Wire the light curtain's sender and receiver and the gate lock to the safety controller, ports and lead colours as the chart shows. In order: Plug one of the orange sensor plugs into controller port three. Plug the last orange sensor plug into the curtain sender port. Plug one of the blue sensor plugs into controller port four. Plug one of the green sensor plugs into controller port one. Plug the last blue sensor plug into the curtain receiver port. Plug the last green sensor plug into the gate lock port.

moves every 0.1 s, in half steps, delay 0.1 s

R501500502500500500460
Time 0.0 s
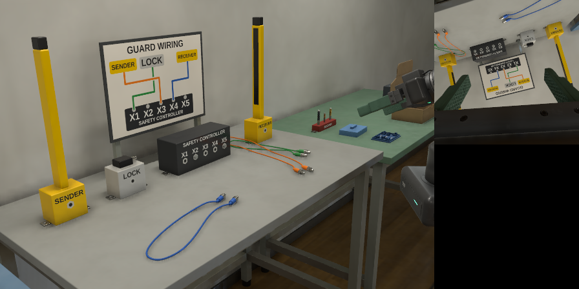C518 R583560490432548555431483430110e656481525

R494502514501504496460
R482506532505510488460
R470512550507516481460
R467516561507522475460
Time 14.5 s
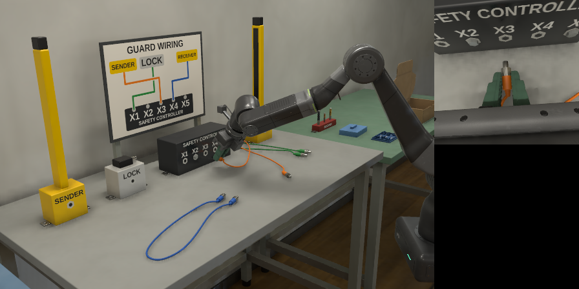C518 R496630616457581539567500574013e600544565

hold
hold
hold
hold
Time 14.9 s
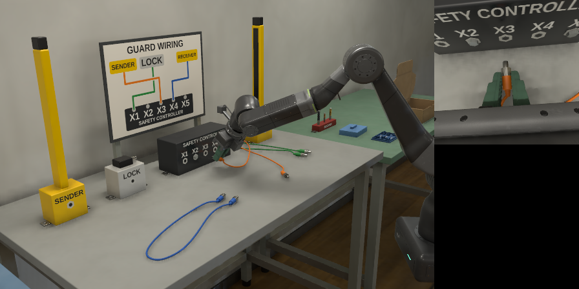C518 R495630616457581539567500574013e600544565

hold
hold
R496494507
R488490518
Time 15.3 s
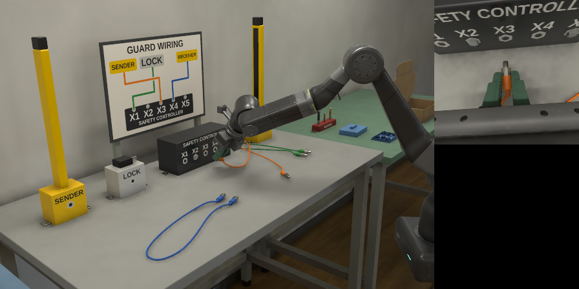C518 R495630616457581539567500574013e600544565

R483492521
R483494519
R486496516
R487496514
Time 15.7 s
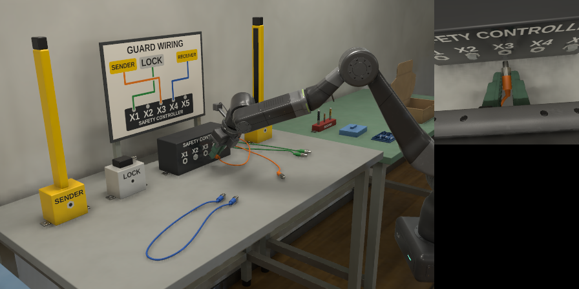C518 R491628621457582539567500574013e596547567

R489498512
R490498509
R492498508
R493498510
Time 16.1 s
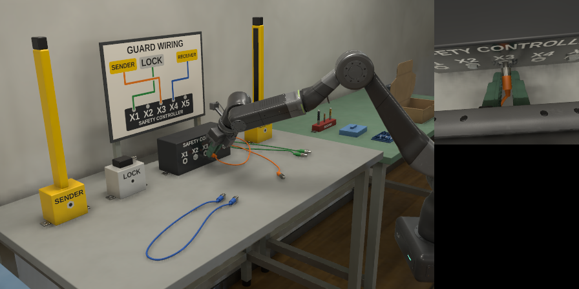C518 R489628623458582539567500574013e594549568

R489498512501500502500
R487498514
R486500516503500503500
R486500516504500505500
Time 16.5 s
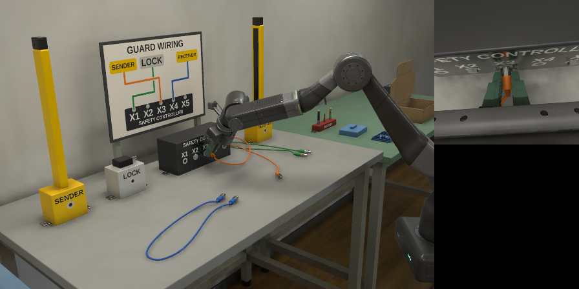C518 R487628624458582539567500574013e593551569

R489500513
R489500513
hold
hold
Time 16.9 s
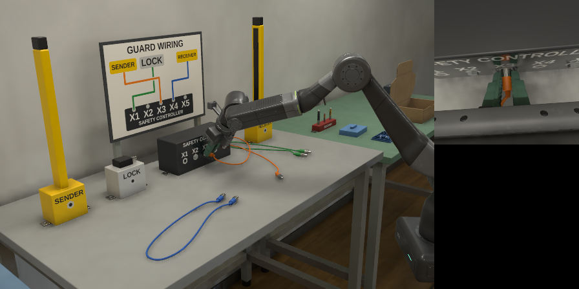C518 R487628624457582539567500574014e593551569

hold
R499500504
R505498496501500502500
R507498496
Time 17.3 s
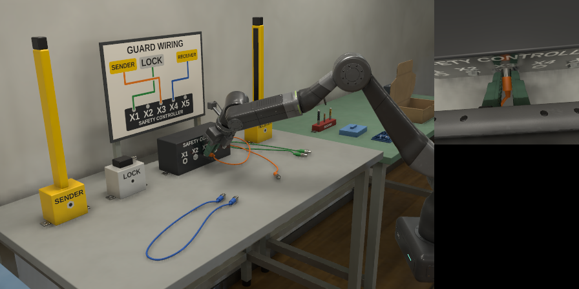C518 R487628624457581539567500574014e593550569

hold
hold
hold
R504498501
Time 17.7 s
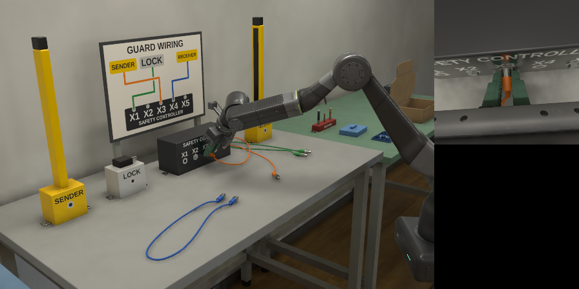C518 R487628624456581539567501574014e594550569

R502498501499502498515
hold
hold
hold
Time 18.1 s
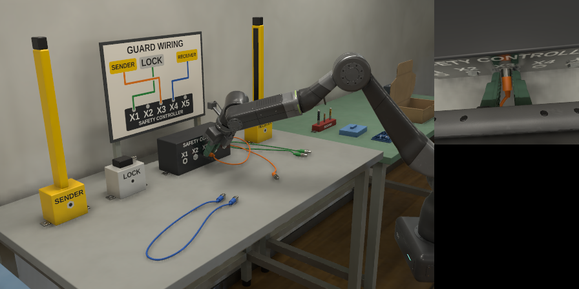C518 R487628624457582539568500574027e593550569

hold
hold
hold
hold
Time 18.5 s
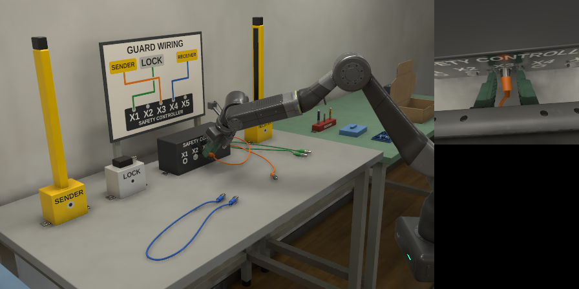C518 R487628624457582539568500574029e593551569

hold
hold
hold
hold
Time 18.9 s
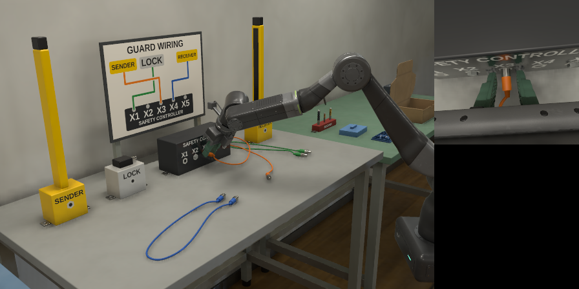C518 R487628624457582539568500574029e593551569

hold
hold
hold
hold
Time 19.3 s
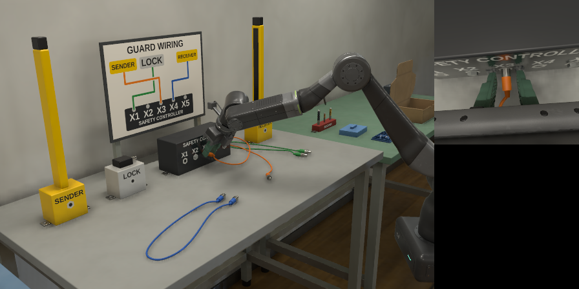C518 R487628624457582539568500574029e593551569

hold
hold
hold
hold
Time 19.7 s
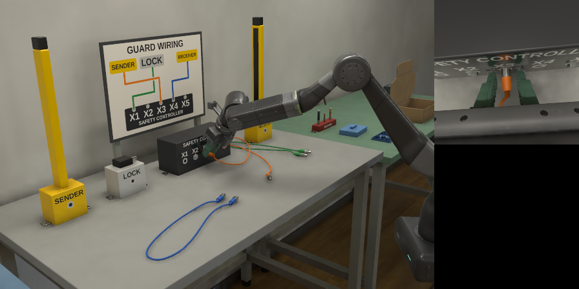C518 R487628624457582539568500574029e593551569

hold
hold
hold
hold
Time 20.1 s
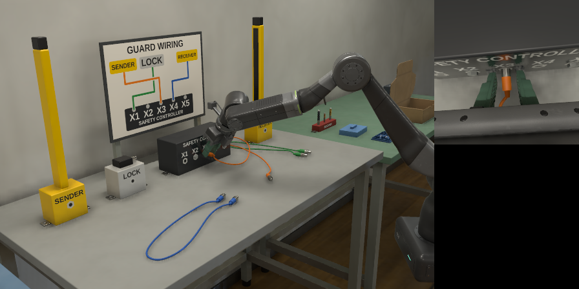C518 R487628624457582539568500574029e593551569

hold
hold
hold
hold
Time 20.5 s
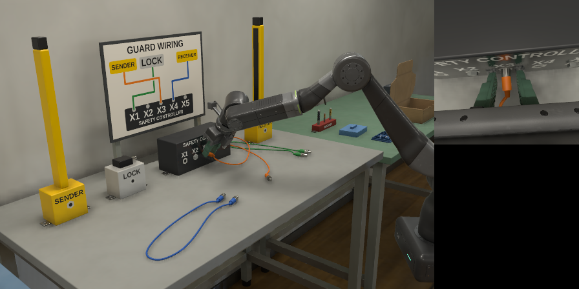C518 R487628624457582539568500574029e593551569

hold
hold
hold
hold
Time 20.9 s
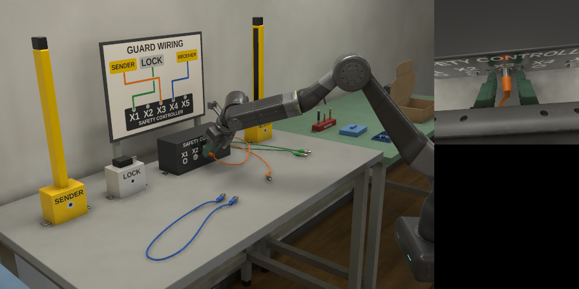C518 R487628624457582539568500574029e593551569

hold
hold
hold
hold
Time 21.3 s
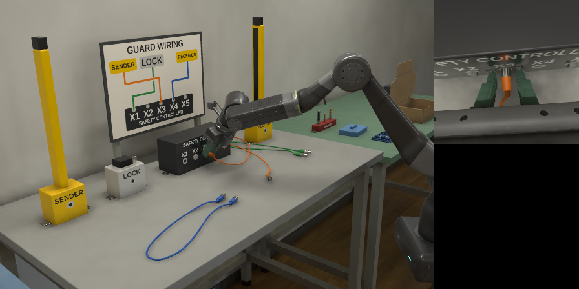C518 R487628624457582539568500574029e593551569

hold
hold
hold
hold
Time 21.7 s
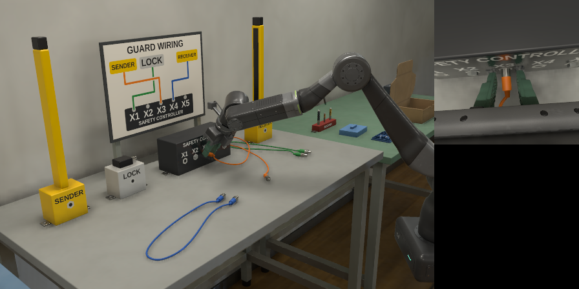C518 R487628624457582539568500574029e593551569

hold
hold
hold
hold
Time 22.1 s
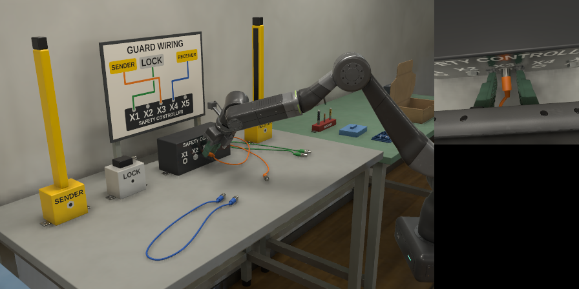C518 R487628624457582539568500574029e593551569

hold
hold
hold
hold
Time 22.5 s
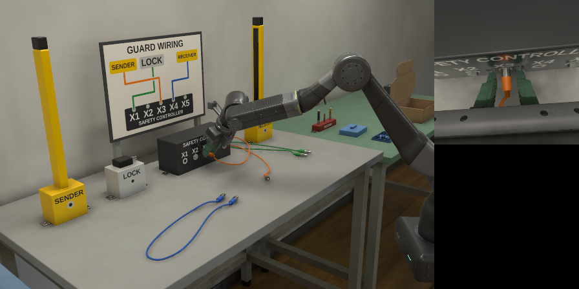C518 R487628624457582539568500574029e593551569

hold
hold
hold
hold
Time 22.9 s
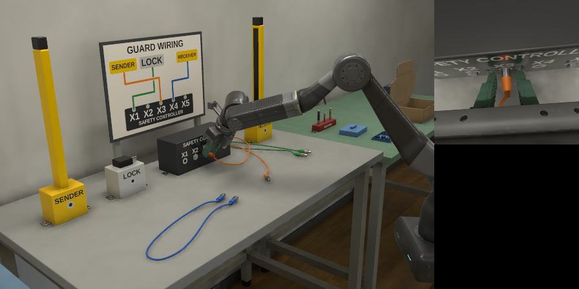C518 R487628624457582539568500574029e593551569

hold
hold
hold
hold
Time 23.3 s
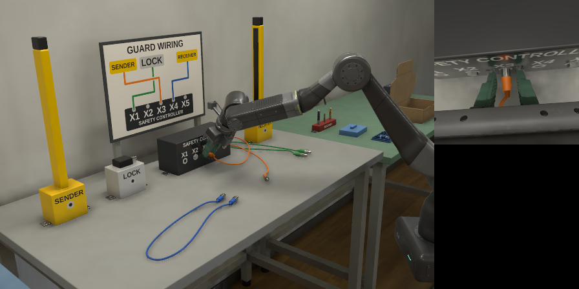C518 R487628624457582539568500574029e593551569

hold
hold
hold
hold
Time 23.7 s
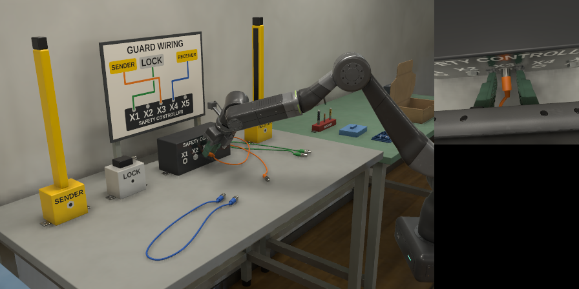C518 R487628624457582539568500574029e593551569

hold
hold
hold
R513480488500498500500
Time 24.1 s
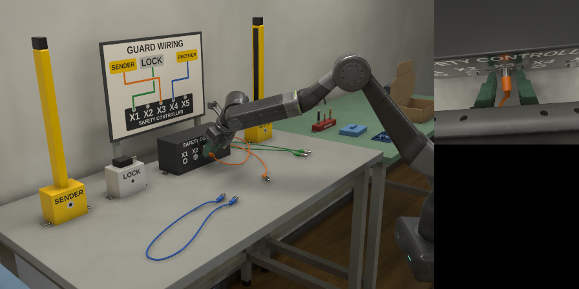C518 R487628624457582539568500574029e593551569

R525462478502496501500
R528458475503484503500
R523470479503472503500
R524478481501466502500
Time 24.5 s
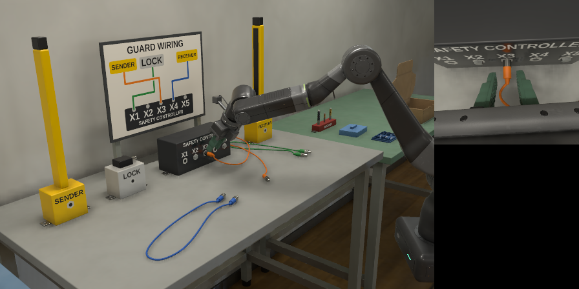C518 R492621620452580535559500581029e601544567

R525480478501464504500
R529482477501462504500
R532488474503462503500
R533492476501462504500
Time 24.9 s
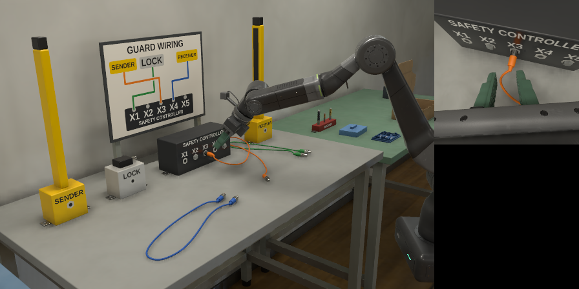C518 R498618615442578521534500594029e610537567

R535492478501462504500
R535494478501462504500
R537498477501462504500
R536500479499460504500
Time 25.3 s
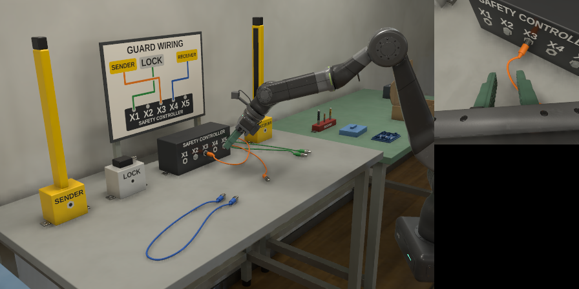C518 R505617610436576505507500600029e618533568

R538502479499460504500
R537504477499462504500
R537504477499462504500
R538504479499462504500
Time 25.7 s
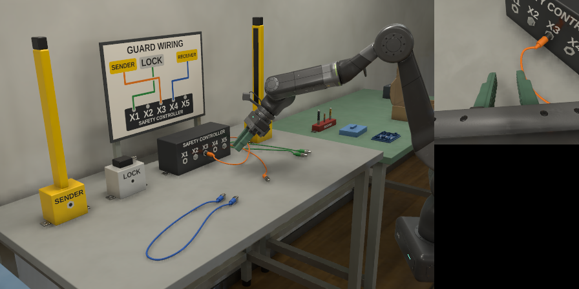C518 R512618606434574488482500598029e622532570

R540506478499460504500
R540508478497460505500
R540510480497462505500
R538510481497462503500
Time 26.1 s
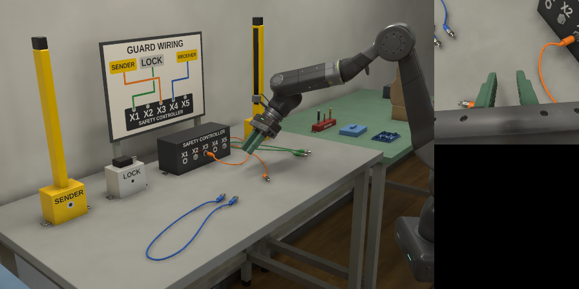C518 R520620602438571468455500589029e624531574

R538510479497462503500
R538512481497462503500
R540516480497462503500
R536516481497464503500
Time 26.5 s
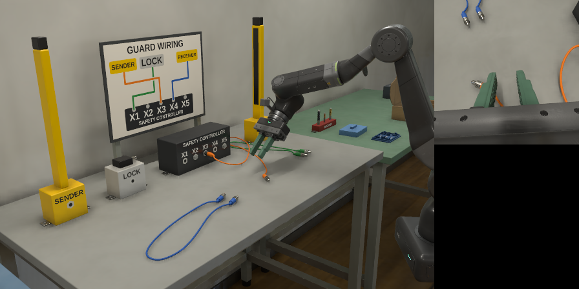C518 R528623598447569451432500573029e623533577

R531516485497468503500
R525514487499474502500
R520510490498480501500
R513504494498488501500
